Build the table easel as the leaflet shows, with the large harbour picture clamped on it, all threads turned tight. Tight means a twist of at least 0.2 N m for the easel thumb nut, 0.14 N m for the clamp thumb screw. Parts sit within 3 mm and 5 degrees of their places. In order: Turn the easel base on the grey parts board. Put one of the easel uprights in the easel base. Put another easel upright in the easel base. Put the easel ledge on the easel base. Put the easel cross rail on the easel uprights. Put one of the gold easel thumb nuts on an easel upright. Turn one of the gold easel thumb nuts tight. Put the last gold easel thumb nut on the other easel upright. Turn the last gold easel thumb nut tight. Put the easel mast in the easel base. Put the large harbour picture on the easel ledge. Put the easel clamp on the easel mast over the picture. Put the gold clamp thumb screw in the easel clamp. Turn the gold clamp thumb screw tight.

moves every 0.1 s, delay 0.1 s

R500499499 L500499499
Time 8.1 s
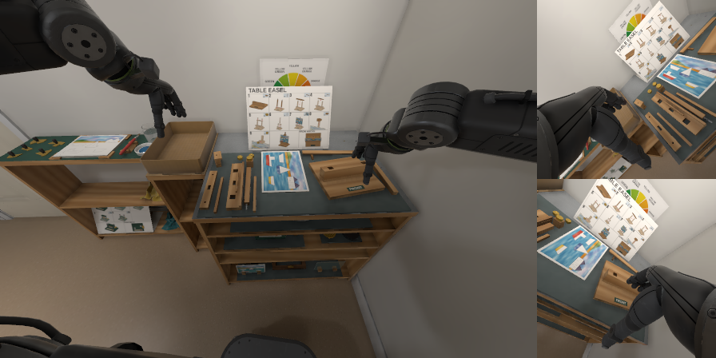C545 R560574335500600500512500599081t513490603i518589604m503590605r489590602l476588586e616525262 L447550347500600500489500401080t513510603i518411604m503410605r489410602l476412586e394510266 E506544

R494504497501499503500
R484512494503496508500
R473522491504494514500
R463529488506492519500
R458534486506490522500
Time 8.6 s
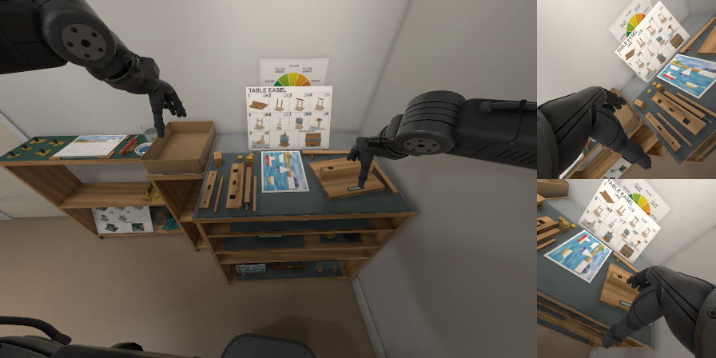C545 R555578334491600502508498600081t513490603i518589604m503590605r489590602l476588586e617529262 L447550347500600500489500401080t513510603i518411604m503410605r489410602l476412586e394510266 E506544

R455536485507490524500
R453537484507489524500
R452538484507489525500e503536511
R452538484507489525500
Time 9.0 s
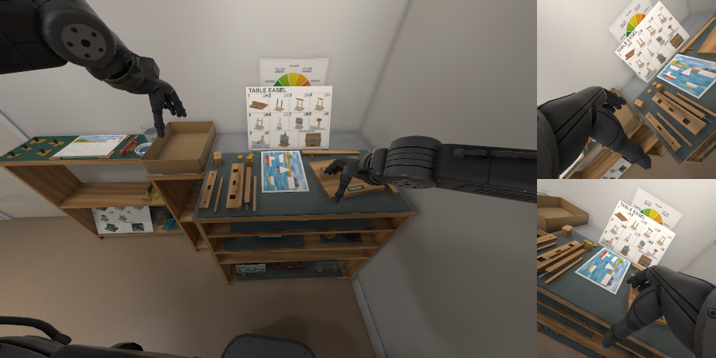C545 R541589330468594508499491600081t513490603i518589604m503590605r489590602l476588586e619539265 L447550347500600500489500401080t513510603i518411604m503410605r489410602l476412586e394510267 E506544

R453538484507489525500
R453538484507489525500
R454538485507489524500
R458535486506490522500
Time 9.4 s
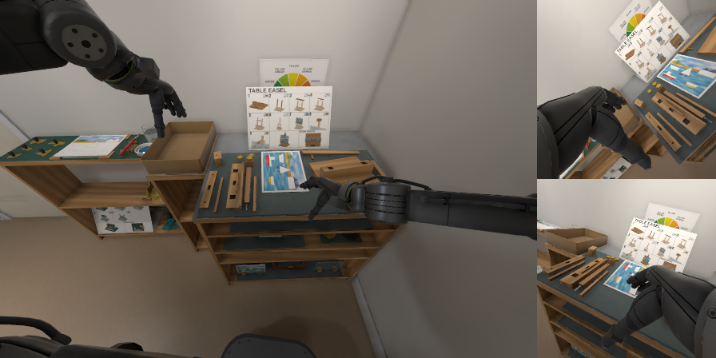C545 R525601326444582509491483598081t513490603i518589604m503590605r489590602l476588586e619555269 L447550347500600500489500401080t513510603i518411604m503410605r489410602l476412586e394510267 E506544

R464530488505492519500
R475521491504494514500
R485512494
R494505497
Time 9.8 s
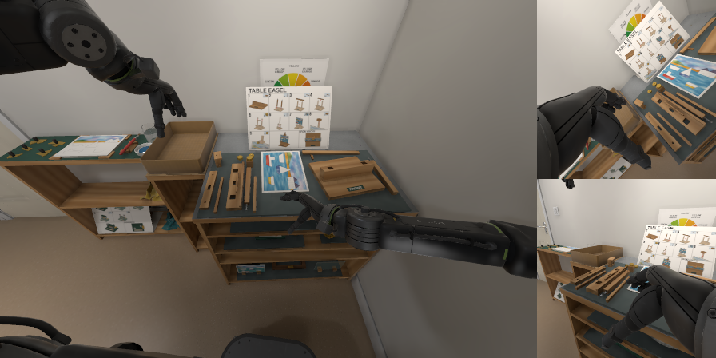C545 R514609323429570508486475596081t513490603i518589604m503590605r489590602l476588586e616570270 L447550347500600500489500401080t513510603i518411604m503410605r489410602l476412586e394510266 E506544

hold
hold
hold
hold
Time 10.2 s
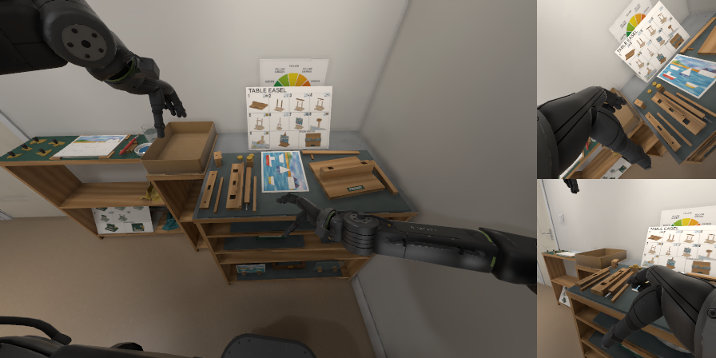C545 R513610323427568508486474596081t513490603i518589604m503590605r489590602l476588586e616571269 L447550347500600500489500401080t513510603i518411604m503410605r489410602l476412586e394510266 E506544

Re500512495
Re499526489
R500500499e498539483
Re495545479
Re492548477
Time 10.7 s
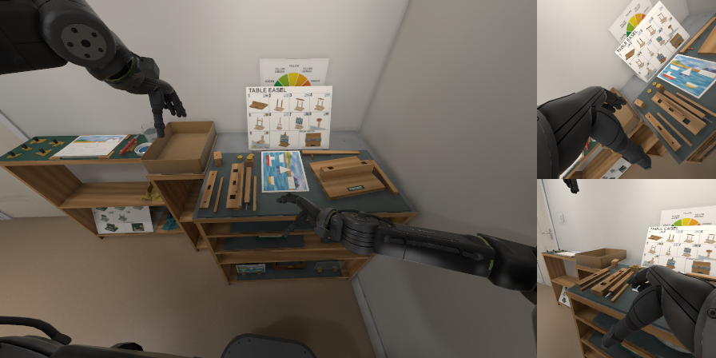C545 R513610323428569508486474596081t513490603i518589604m503590605r489590602l476588586e616580265 L447550347500600500489500401080t513510603i518411604m503410605r489410602l476412586e394510266 E506544

Re488550476
Re483552475
Re478554473
Re471557471
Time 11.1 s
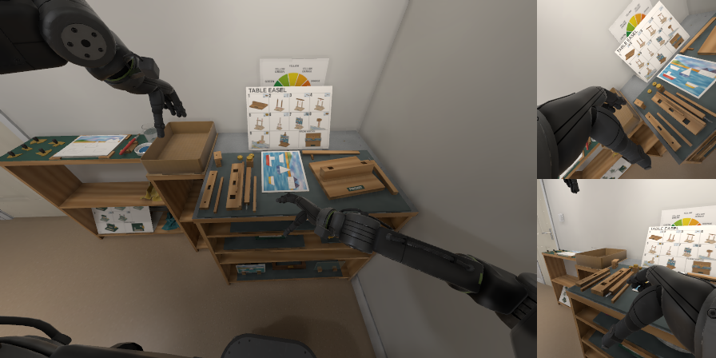C545 R513610323428569507485474596081t513490603i518589604m503590605r489590602l476588586e612596258 L447550347500600500489500401080t513510603i518411604m503410605r489410602l476412586e394510267 E506544

Re462559470
Re452560469
Re442559468
Re430556468
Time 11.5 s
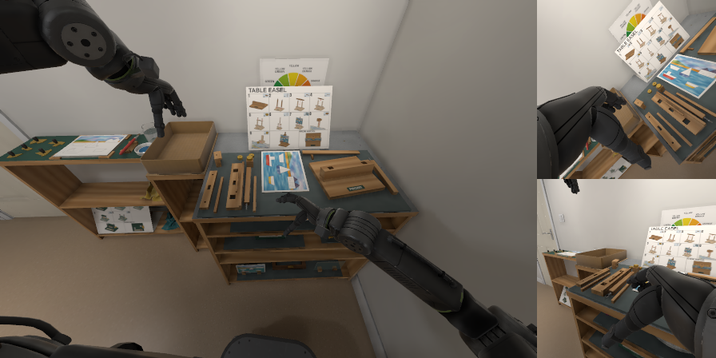C545 R513610323427568507485474596081t513490603i518589604m503590605r489590602l476588586e599614249 L447550347500600500489500401080t513510603i518411604m503410605r489410602l476412586e394510267 E506544

Re421550471
Re434536479
hold
hold
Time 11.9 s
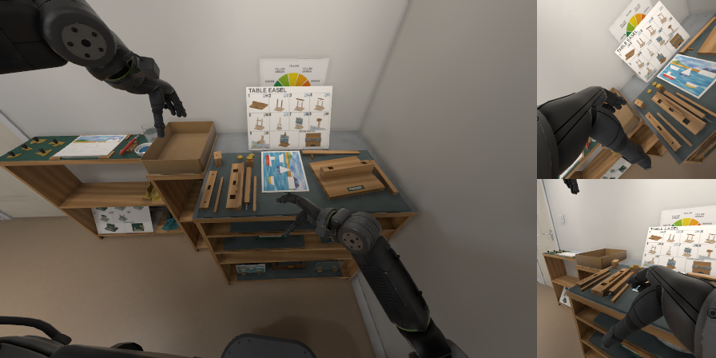C545 R513610323427568507486474596081t513490603i518589604m503590605r489590602l476588586e579627241 L447550347500600500489500401080t513510603i518411604m503410605r489410602l476412586e394510267 E506544

hold
hold
hold
hold
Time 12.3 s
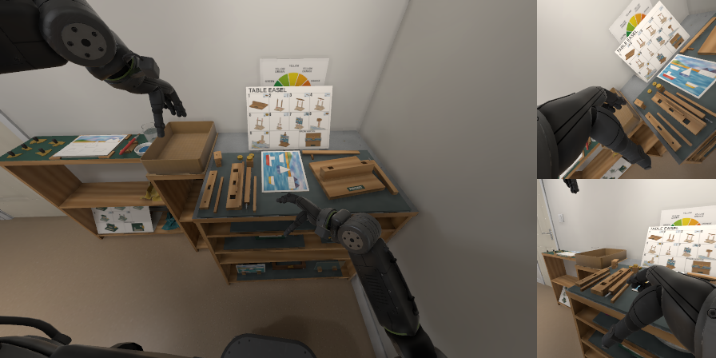C545 R513610323427568508486474596081t513490603i518589604m503590605r489590602l476588586e577627241 L447550347500600500489500401080t513510603i518411604m503410605r489410602l476412586e394510267 E506544

B502499499
B509495496
B520489492
B532483487
B542478483
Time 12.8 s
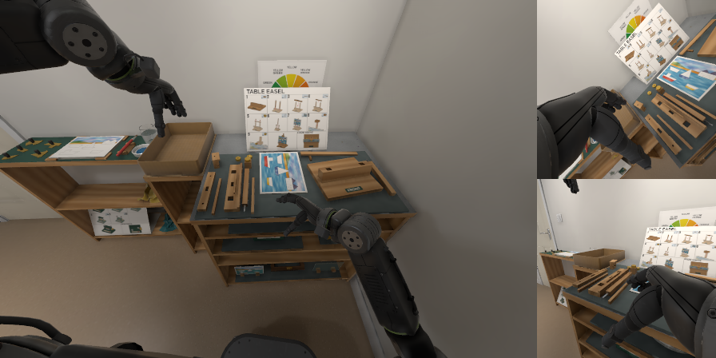C545 R514610323428569508486474595081t513490603i518589604m503590605r489590602l476588586e579627243 L447550348500600500488500401080t513510603i518411604m503410605r489410602l476412586e396510269 E506544

B550473479
B555469477
B559467476
B560467476
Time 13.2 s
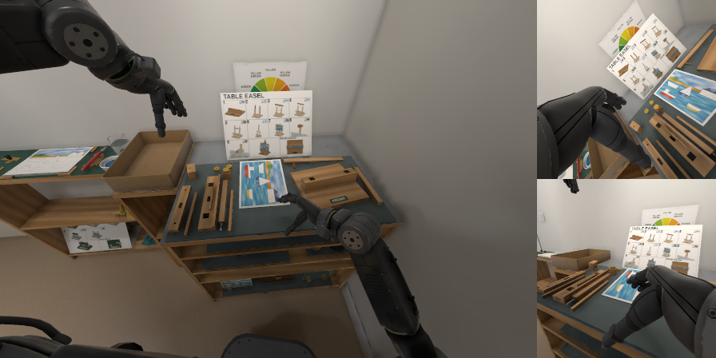C545 R513610323428568508486474596081t513490603i518589604m503590605r489590602l476588586e580627244 L447550347500600500489500401080t513510603i518411604m503410605r489410602l476412586e397509271 E506544

B558468476
B553471477
B547474480
B540479484
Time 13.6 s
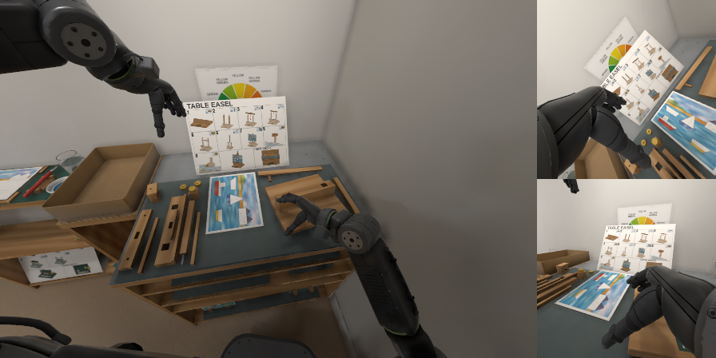C546 R513610322427568507486474596081t513490603i518589604m503590605r489590602l476588586e579627242 L446550347500600499489499401080t513510603i518411604m503410605r489410602l476412586e395510268 E506544

B530484488
B518490492
hold
hold
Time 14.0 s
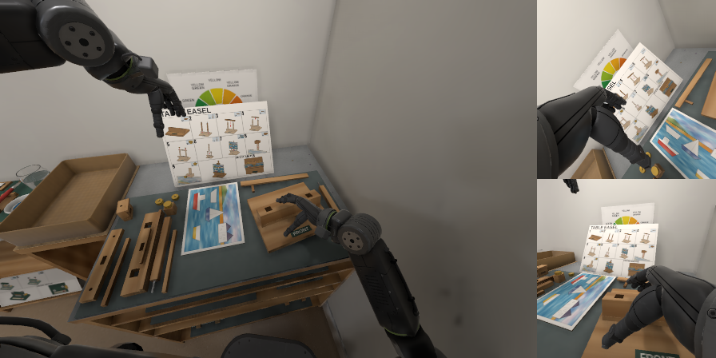C546 R512610322427568507486474596081t513490603i518589604m503590605r489590602l476588586e577627240 L446550346500600499489499401080t513510603i518411604m503410605r489410602l476412586e393510265 E506544

hold
hold
hold
hold
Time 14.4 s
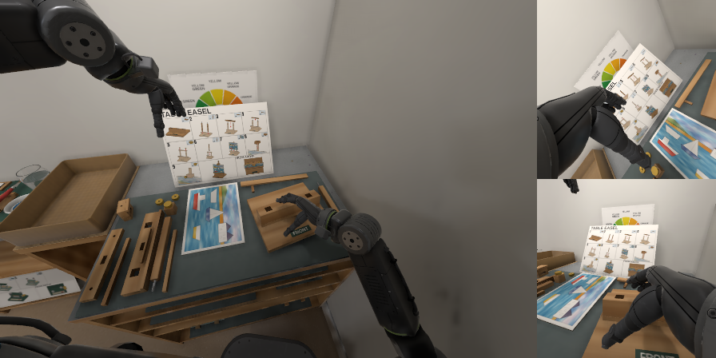C545 R513610323427568508486474596081t513490603i518589604m503590605r489590602l476588586e578627241 L447550347500600500489500401080t513510603i518411604m503410605r489410602l476412586e394510267 E506544

hold
hold
hold
hold
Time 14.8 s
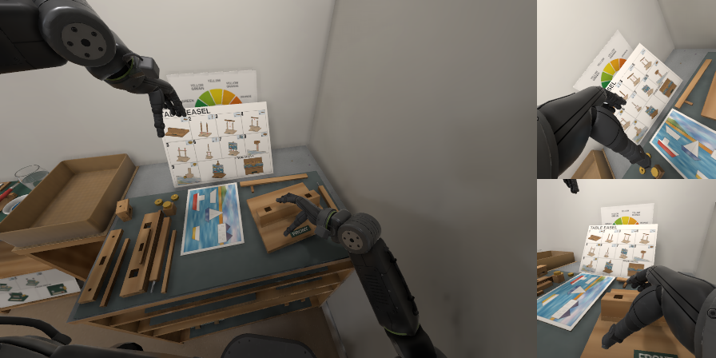C545 R513610323427568508486474596081t513490603i518589604m503590605r489590602l476588586e578627241 L447550347500600500489500401080t513510603i518411604m503410605r489410602l476412586e394510267 E506544

L501500499
hold
hold
hold
E510502
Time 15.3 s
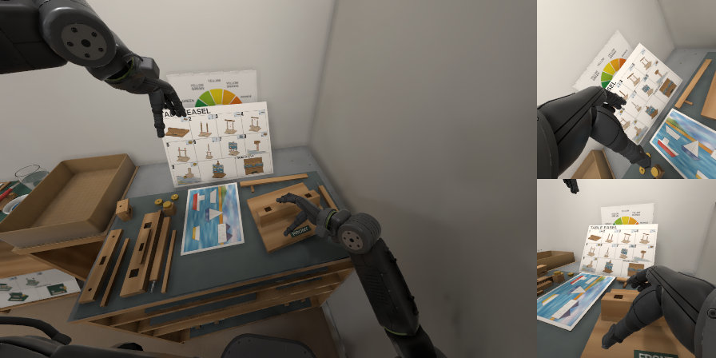C545 R513610323427568508486474596081t513490603i518589604m503590605r489590602l476588586e578627241 L447550347500600500489500401080t513510603i518411604m503410605r489410602l476412586e394510267 E506544

E528506
E544509
E543509
hold
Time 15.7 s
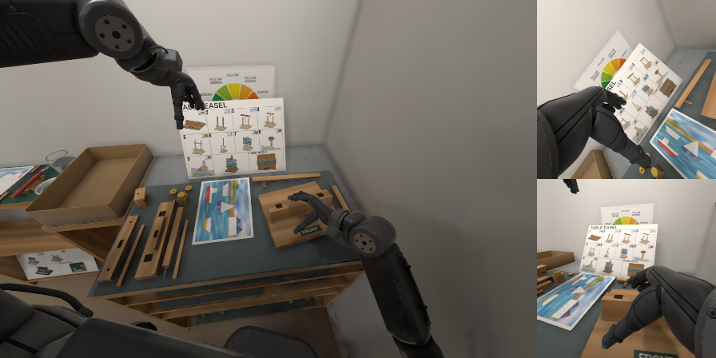C547 R525609321429568517499474597081t513490603i518589604m503590605r489590602l476588586e579627231 L463550354500600500475500403080t513510603i518411604m503410605r489410602l476412586e400509281 E514546

hold
hold
hold
hold
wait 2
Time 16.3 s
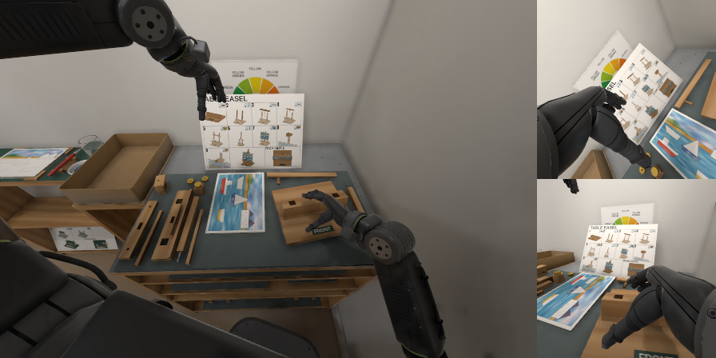C548 R530609320430568521503474597081t513490603i518589604m503590605r489590602l476588586e579626228 L469549355500600500471500404080t513510603i518411604m503410605r489410602l476412586e403509286 E517546

R500498499 L501498499
R500494499e500494501 L501494499e501494501
R500487499e500488501 L501487499e501488501
R501480499e500480500 L500479498e500480501
R501473499e500474501 L500472498e501474500
R501466499e501471503 L500466498e501470500
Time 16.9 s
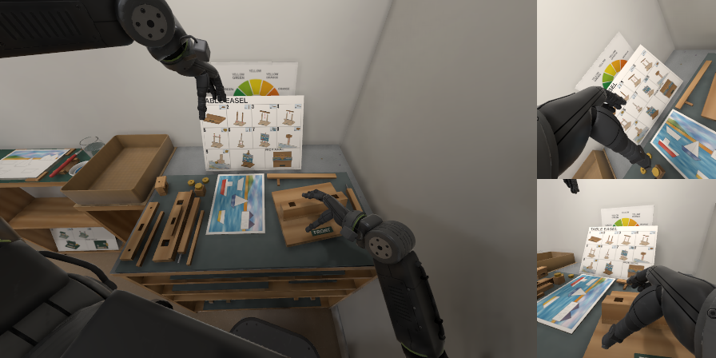C548 R530609320430568521503474597081t513490603i518589604m503590605r489590602l476588586e579625228 L469549355500600500471500404080t513510603i518411604m503410605r489410602l476412586e403508286 E517546

R500465499e501470504 L500465499e502469500
R500466499e501470503 L501466499e502470500
R500469499e500471502 L501468499e501470501
R500469499e500471501 L501469499e501471501
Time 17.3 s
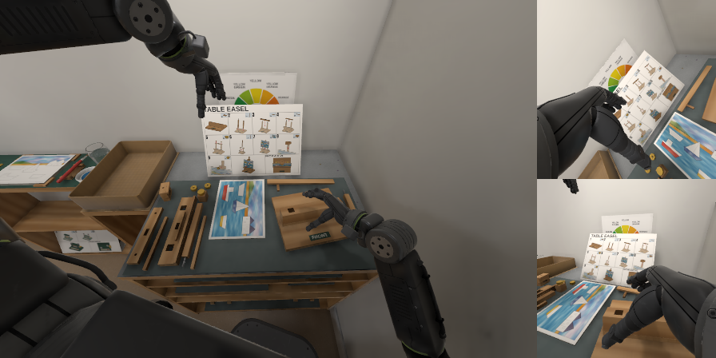C548 R530607320430568521503474597081t513490603i518589604m503590605r489590602l476588586e579625229 L469548356500600500471500404080t513510603i518411604m503410605r489410602l476412586e403507286 E517546

R500471498e500471500 L500471498e500471501
R500471498e500471500 L500471498e500471501
R501471498e500471500 L500471498e500471500
R501470499e500471501 L500470499e501471501
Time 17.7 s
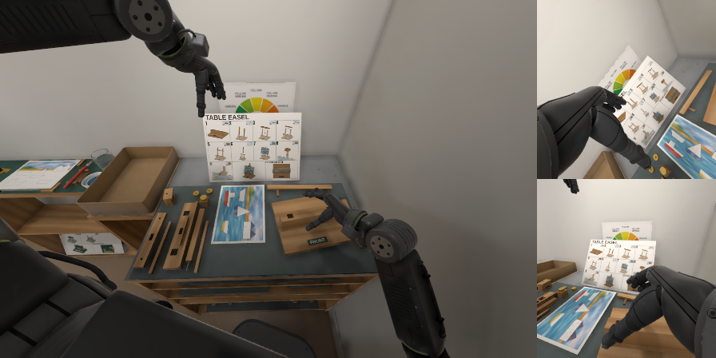C548 R530607319430568521503474597081t513490603i518589604m503590605r489590602l476588586e579625229 L469548355500600500471500404080t513510603i518411604m503410605r489410602l476412586e403507286 E517546

R501471499e500471501 L501470499e501471501
R500471499e500471500 L501471499e501471501
R500472499e500471500 L501471498e501471501
R500472499e500471500 L500472498e500471501
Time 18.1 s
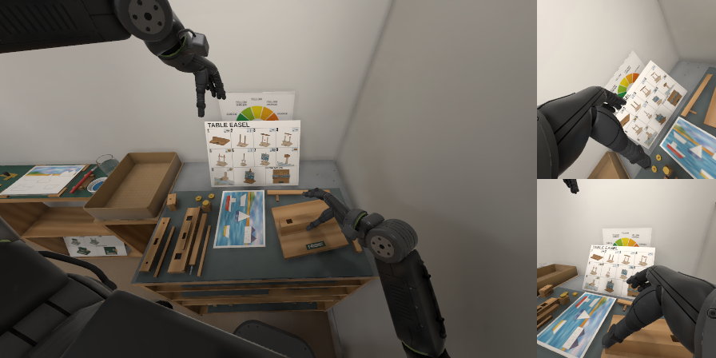C548 R530607320430568521503474597081t513490603i518589604m503590605r489590602l476588586e579625229 L469547356500600500471500404080t513510603i518411604m503410605r489410602l476412586e403507286 E517546

R501471499e500471500 L500471498e500471501
R501472499e500471499 L500472499e500471501
R501475499e499471497 L501475499e500471501
R500481498e499476497 L501480499e500476502
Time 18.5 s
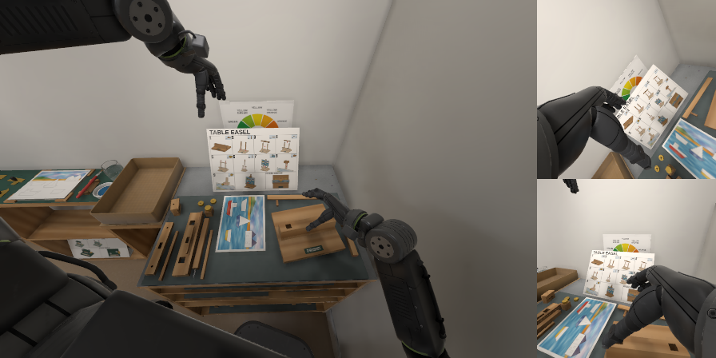C548 R530608320430568521503474597081t513490603i518589604m503590605r489590602l476588586e579625228 L469548356500600500471500404080t513510603i518411604m503410605r489410602l476412586e403507286 E517546

R500488498e499484497
hold
hold
hold
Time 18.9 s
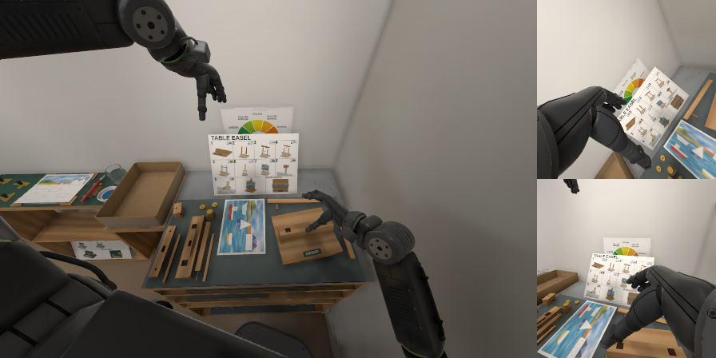C548 R530609319430568521503474597081t513490603i518589604m503590605r489590602l476588586e578626227 L469550356500600500471500404080t513510603i518411604m503410605r489410602l476412586e403509286 E517546

hold
B499503500
B496512500
B491526500
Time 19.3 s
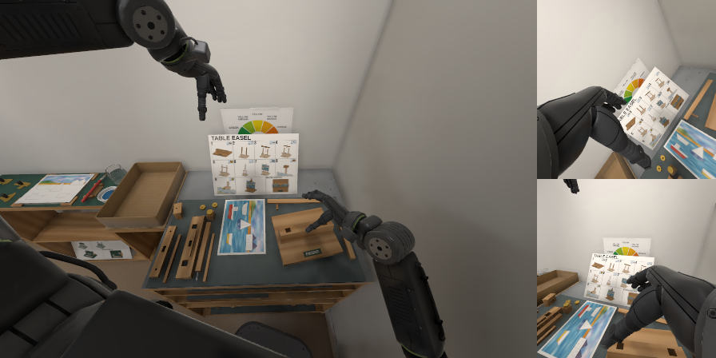C548 R529609319430568521503474597081t513490603i518589604m503590605r489590602l476588586e577626227 L469549356500600500471500404080t513510603i518411604m503410605r489410602l476412586e401509286 E517546

B487540500
L490500498 B484549500
B483554500
R498499500 B483553500
